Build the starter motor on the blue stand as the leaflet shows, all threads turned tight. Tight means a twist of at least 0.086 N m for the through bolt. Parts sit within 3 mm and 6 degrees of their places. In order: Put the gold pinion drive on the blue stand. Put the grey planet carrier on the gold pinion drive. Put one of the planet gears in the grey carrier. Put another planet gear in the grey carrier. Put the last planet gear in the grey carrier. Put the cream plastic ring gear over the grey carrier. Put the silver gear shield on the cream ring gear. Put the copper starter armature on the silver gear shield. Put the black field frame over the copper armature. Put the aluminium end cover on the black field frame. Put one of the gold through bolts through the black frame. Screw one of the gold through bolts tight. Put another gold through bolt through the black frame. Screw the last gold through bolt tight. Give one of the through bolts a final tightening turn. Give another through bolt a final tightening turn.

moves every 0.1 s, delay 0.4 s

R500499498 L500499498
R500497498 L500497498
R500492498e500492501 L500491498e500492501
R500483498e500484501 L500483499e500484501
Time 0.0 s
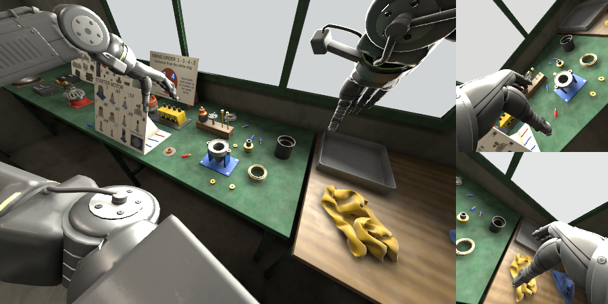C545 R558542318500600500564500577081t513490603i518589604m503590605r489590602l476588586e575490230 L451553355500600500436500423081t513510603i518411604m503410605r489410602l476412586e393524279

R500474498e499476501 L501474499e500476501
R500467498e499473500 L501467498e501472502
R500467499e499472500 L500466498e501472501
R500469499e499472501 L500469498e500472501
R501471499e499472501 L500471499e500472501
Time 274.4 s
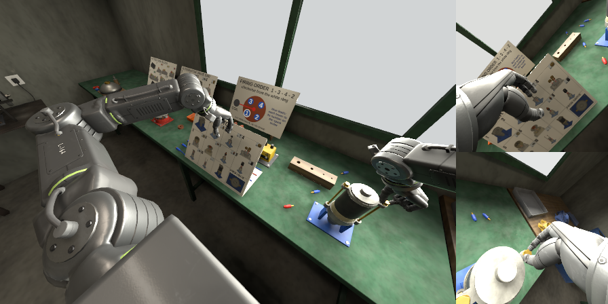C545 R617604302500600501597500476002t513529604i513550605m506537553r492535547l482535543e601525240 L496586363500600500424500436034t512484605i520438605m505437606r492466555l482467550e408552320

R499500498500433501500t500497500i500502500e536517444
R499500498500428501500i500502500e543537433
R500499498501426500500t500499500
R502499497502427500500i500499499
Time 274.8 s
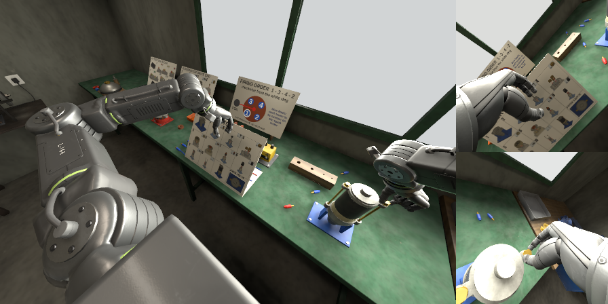C545 R617604302500600500599500489004t513528604i513552606m506537553r493534548l482534544e603524238 L496587363500600500424500436034t512484605i520438605m505437606r492466555l482467550e408552320

R501499497502431500500i500500499m500500501
R501499498502434500500t500499501m500498503r499500503l501499502
R501498500502437500500e508526483
R501498500502438500500t500499500i500499500m500500503l500500501e508541490
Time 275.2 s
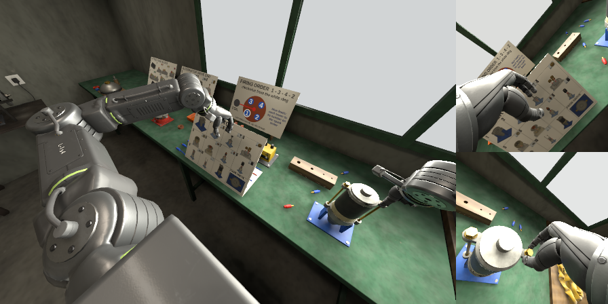C545 R616604303499600498579502561008t513526604i513554606m506537553r493534548l482534544e614531220 L496586363500600500424500436034t512484605i520438605m505437606r492466555l482467550e408552320

R501498500502447501500r500500501l500500501
R501499499502465502500m500500502r500500502l500500502
R500499499502482502500t500499500m500500502r500500503l500500503
Rl500500503
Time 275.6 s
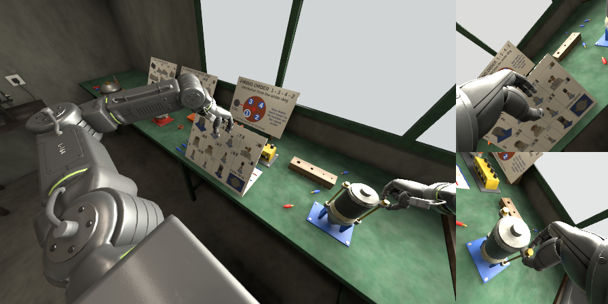C545 R617604302500600497516502599008t513525604i513555605m506536555r492534550l482533545e618537209 L496586363500600500424500436034t512484605i520438605m505437606r492466555l482467550e408552320

Rm500500502
Ri500501500r500500501
Rt500501501i500500501m499501504r500500502l500500501
R500500499500501500500t499504501i500497501
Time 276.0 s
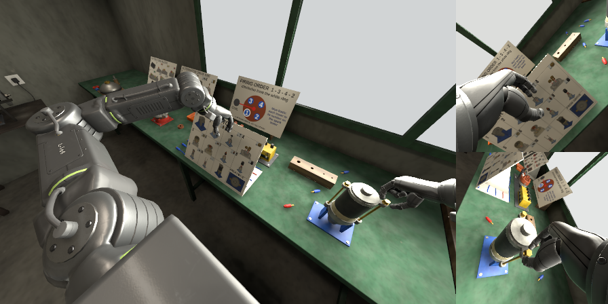C545 R617603302500600499470501595008t513525604i513555605m506536558r492534553l482533547e619546208 L496585363500600500424500436034t512484605i520438605m505437606r492466555l482467550e408552320

hold
R500499499500502500500t500506500i501494500m500500501
R500499499500504500500t501504499i501495499
R500499498500507500500t501508497i502491497m500500498r500500499l501500499
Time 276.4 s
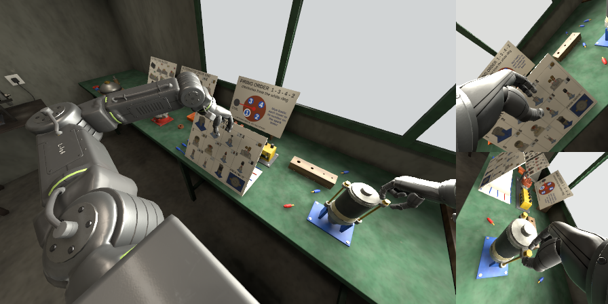C545 R617603303500600500469500595008t513524604i513554605m506536560r492534554l482533549e619547208 L496585363500600500424500436034t512484605i520438605m505437606r492466555l482467550e408552321

R500499498500511500500t501513495i502487495m500500497r500500497l501500498
R500499498500525500500t501514495i502486495
R499499498500541500500m500500497l501500498
R499499498500555500500t502513496i502486495r500500498l500500498
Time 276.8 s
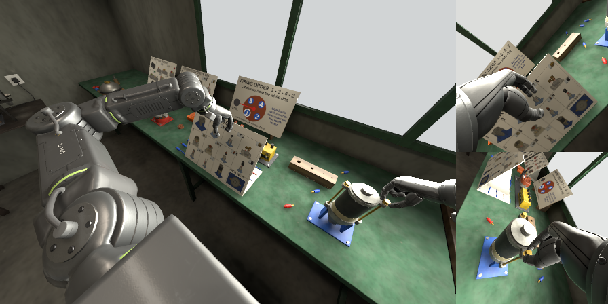C545 R617603303500600500471500596003t513528605i513551606m505537563r492534556l482533550e619546208 L496586363500600500424500436034t512484605i520438605m505437606r492466555l482467550e408552320

R499499499500563500500m500500497r500500498
R500499499501568499500t503512496r500500498l500500498
R500498499501571499500
R500498499501573498500m500500498r500500498l500501498e488491546
